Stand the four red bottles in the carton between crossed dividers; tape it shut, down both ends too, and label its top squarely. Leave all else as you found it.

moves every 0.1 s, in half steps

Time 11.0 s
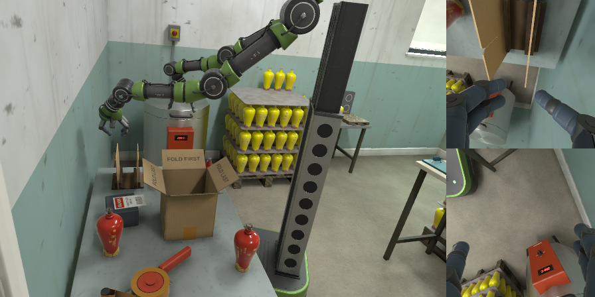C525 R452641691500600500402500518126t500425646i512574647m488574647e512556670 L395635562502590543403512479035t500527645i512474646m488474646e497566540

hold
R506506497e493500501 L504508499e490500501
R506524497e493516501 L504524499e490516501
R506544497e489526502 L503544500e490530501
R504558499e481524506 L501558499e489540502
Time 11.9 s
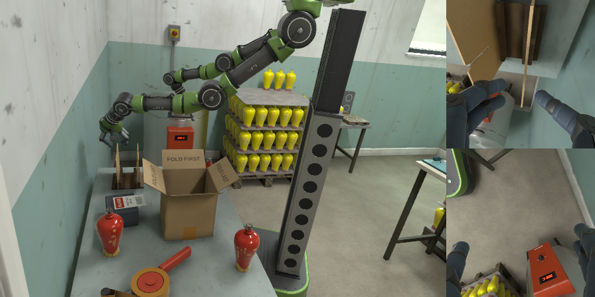C525 R452656691500600500402500518126t500425646i512574647m488574647e511565670 L395649562502590543403512479035t500527645i512474646m488474646e496576540

Re506548497 L504520499e496534501
hold
hold
hold
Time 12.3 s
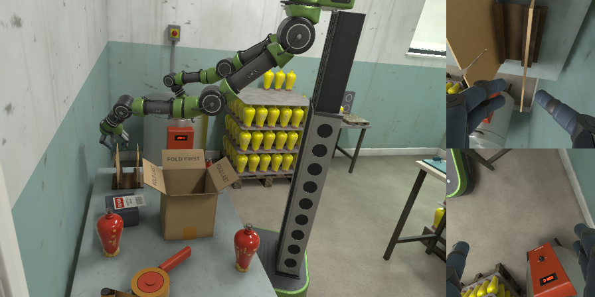C525 R452658691500600500402500518126t500425646i512574647m488574647e512572670 L395651562502590543403512479035t500527645i512474646m488474646e497582540

L506522500t500499500i500501500m500501500
L506542500499502499500t500496500i500504500m500504500
L506558500
L503554500t500496500i500504500m500504500
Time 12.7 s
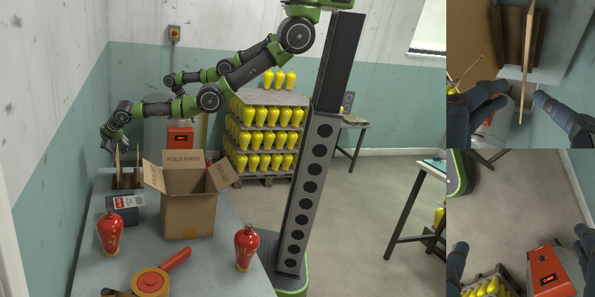C525 R452658691500600500402500518126t500425646i512574647m488574647e512572670 L396658562503591542403513480029t500523645i512477646m488477646e495579540

L503536500t500496500i500504500m500504500
R504496499 Lt500496500i500504500m500504500
Lt500496500i500504500m500504500
Lt500496500i500504500m500504500
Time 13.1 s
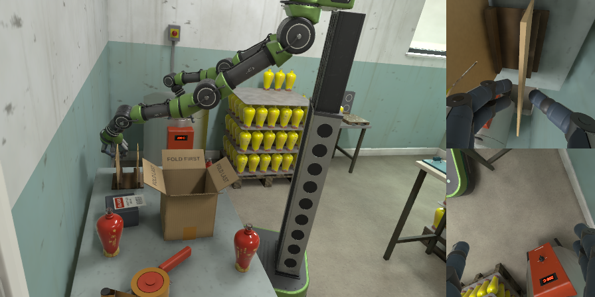C525 R452658691500600500402500518126t500425646i512574647m488574647e512572670 L395661562503591542403513480020t500518645i512482646m488482646e492576540

Lt500496500i500504500m500504500
Lt500496500i500504500m500504500
Lt500496500i500504500m500504500
Lt500496500i500504500m500504500
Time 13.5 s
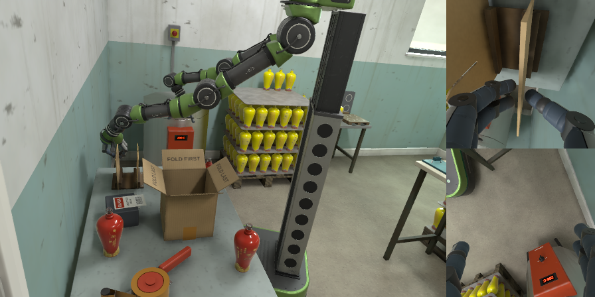C525 R452658691500600500402500518126t500425646i512574647m488574647e512572670 L395661562503591542403513480010t500514645i512486646m488486646e492576540

Lt500496500i500504500m500504500
Lt500496500i500504500m500504500
Lt500496500i500504500m500504500
L504490499t500496500i500504500m500504500
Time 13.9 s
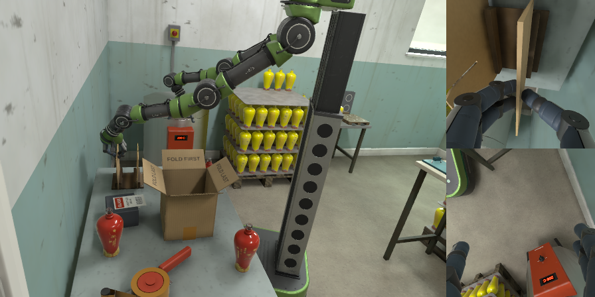C525 R452658691500600500402500518126t500425646i512574647m488574647e512572670 L395661562503591542403513480001t500509645i512491646m488491646e492576540

L504468499t500498500i500504500m500504500
L506444500499498501500t500497499i500502499m500502499
L506424500499488501500t500488494i500509496m500509496
L507416502499474501500t500480489i500514493m500514493
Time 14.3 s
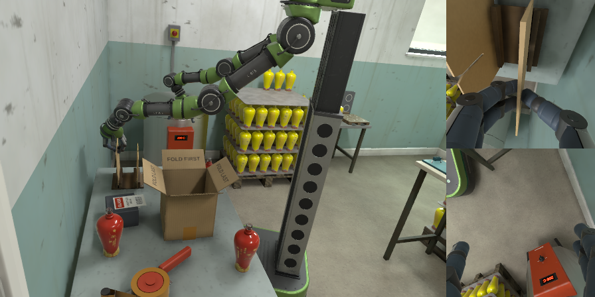C525 R452658691500600500402500518126t500425646i512574647m488574647e512572670 L395653562501591542404512476000t500507645i512492646m488492646e496581540

L506420500500462500500t500479488i500516492m500516492
L506428500500456500500i500517492m500517492
L506434500499452501500
L506436500499450501500
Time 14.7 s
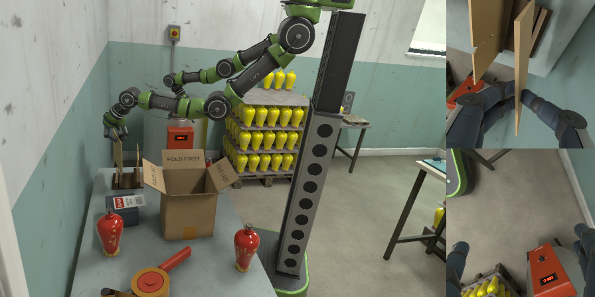C525 R452658691500600500402500518126t500425646i512574647m488574647e512572670 L396641562491591540412512454000t500506644i512492646m488492646e503587542

L506436500499450501500
L503438500499450501500
L504438502499452501500
L507440502499452501500
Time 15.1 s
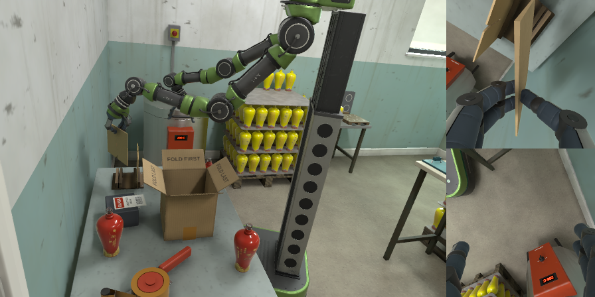C525 R452658691500600500402500518126t500425646i512574647m488574647e512572670 L396631562479591535428510431000t500506644i512492646m488492646e506589544

L510442502499452501500
L512448505499450501500
L518454505499450501500
L524460508500450500500
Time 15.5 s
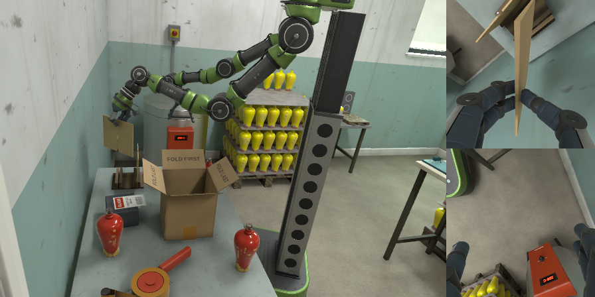C525 R452658691500600500402500518126t500425646i512574647m488574647e512572670 L398623563469591528450510414000t500506644i512492646m488492646e507590547

L532466509500452500500
L536472510500452500500
L545480511497452500500
L550486514497450500500
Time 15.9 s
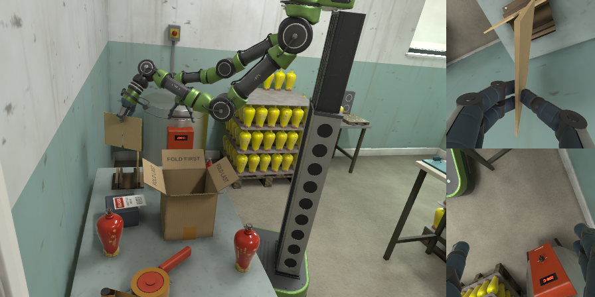C525 R452658691500600500402500518126t500425646i512574647m488574647e512572670 L403619564463591518475509403000t500506644i512492646m488492646e509591551

L554492516497450500500
L559496517499452501500
L559498517499452501500
L559500514500454500500
